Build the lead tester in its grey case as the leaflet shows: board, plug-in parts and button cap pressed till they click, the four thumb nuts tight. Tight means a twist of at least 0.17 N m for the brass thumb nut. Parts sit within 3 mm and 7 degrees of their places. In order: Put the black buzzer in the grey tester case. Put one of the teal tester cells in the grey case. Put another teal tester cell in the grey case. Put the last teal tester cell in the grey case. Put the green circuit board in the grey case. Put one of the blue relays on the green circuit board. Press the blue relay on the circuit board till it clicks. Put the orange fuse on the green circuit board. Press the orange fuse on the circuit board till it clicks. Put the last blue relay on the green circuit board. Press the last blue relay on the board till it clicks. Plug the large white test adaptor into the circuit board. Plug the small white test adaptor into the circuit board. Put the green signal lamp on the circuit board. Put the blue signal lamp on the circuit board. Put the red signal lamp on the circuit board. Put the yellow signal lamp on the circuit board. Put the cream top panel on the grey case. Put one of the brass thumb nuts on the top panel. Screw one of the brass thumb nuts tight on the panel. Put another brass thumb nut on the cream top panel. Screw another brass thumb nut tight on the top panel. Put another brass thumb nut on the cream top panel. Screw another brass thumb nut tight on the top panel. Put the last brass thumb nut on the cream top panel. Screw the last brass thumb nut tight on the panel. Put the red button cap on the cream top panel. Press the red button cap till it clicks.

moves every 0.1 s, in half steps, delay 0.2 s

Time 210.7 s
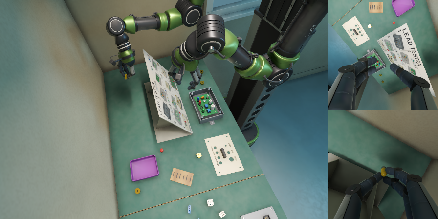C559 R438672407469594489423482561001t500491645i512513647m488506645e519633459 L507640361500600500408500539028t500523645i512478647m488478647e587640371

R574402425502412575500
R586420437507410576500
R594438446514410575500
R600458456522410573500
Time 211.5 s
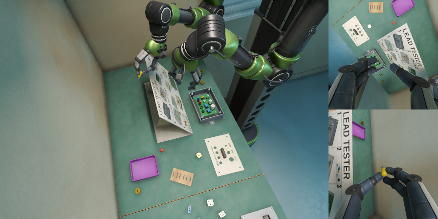C559 R466648385440557443452418469001t500491645i512513647m488506645e545640467 L507640361500600500408500539028t500523645i512478647m488478647e587640371

R597548489557410554500
R596562491560410549500
R593572492562410545500t500502499i500493497
R593582492562408541500
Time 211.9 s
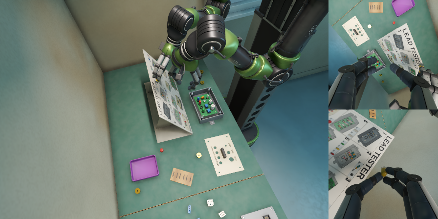C559 R483656383455559433506428431001t500491645i512513647m488506645e553640476 L507640361500600500408500539028t500523645i512478647m488478647e587640371

R593588492562406536500
R594594494561404531500
R593598496560402528500
R592602501558400524500
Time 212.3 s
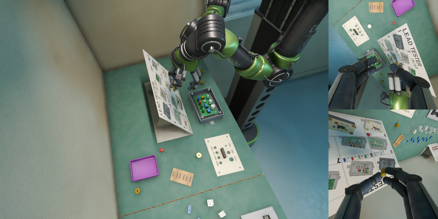C559 R499671381476576439560462430001t500490645i512512646m488506645e555640481 L507640361500600500408500539028t500523645i512478647m488478647e587640371

R590604504557398522500
R587606509555396521500
R585604513552396519500
R581602515548394517500
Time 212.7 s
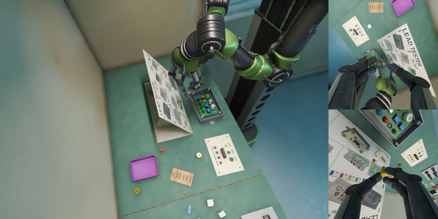C559 R515690382496592461595492470001t500490645i512512646m488506645e554640482 L507640361500600500408500539028t500523645i512478647m488478647e587640371

R576600517546398513500
R560596516536416510500
R541588513525440508500
R523568509511468504500
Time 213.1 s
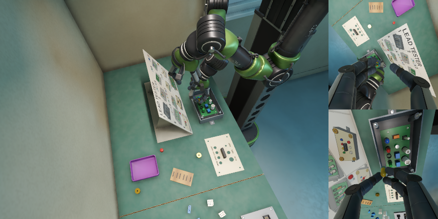C559 R528707385503599488596500529001t500490645i512512646m488506645e553640481 L507640361500600500408500539028t500523645i512478647m488478647e587640371

R511548504503486502500
R505526503
R502512501
hold
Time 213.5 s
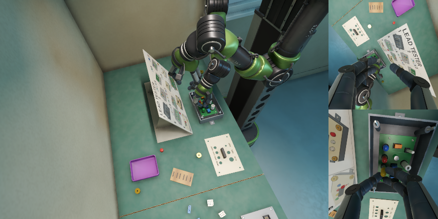C559 R531717386502600494591501542001t500490645i512512646m488506645e553640480 L507640361500600500408500539028t500523645i512478647m488478647e587640371

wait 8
R501500503
hold
hold
R502502501
R504504500497500501500
R504506500
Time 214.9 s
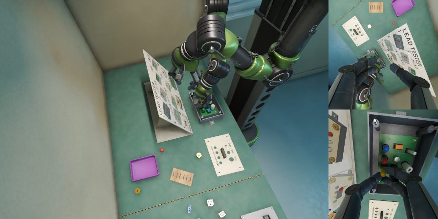C559 R531718386502600494591500542001t500490645i512512646m488506645e553640480 L507640361500600500408500539028t500523645i512478647m488478647e587640371

R503510502
R501512503499500502500
R501512503
R501510503
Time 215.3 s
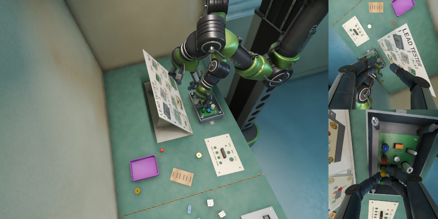C559 R531719386502600492591501542001t500490645i512512646m488506645e553640480 L507640361500600500408500539028t500523645i512478647m488478647e587640371

hold
hold
hold
Rt500502500i500497499
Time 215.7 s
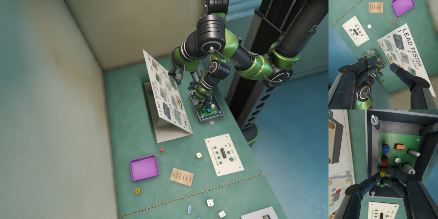C559 R531721386502600492591502542001t500490645i512512646m488506645e553640480 L507640361500600500408500539028t500523645i512478647m488478647e587640371

Rt500501500i500499500
Rt500499500i500502500m500502500
Rt500497500i500503500m500503500
Rt500496499i500504499m500505500
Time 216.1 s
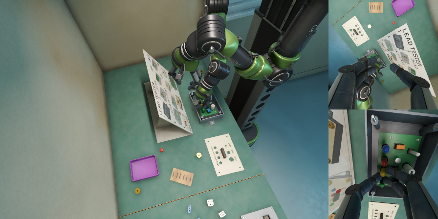C559 R531721386502600492591502542002t500490646i512513647m488506645e553640480 L507640361500600500408500539028t500523645i512478647m488478647e587640371

Rt500493500i500505500m500508501
Ri500503500m500508501
Ri500500501
hold
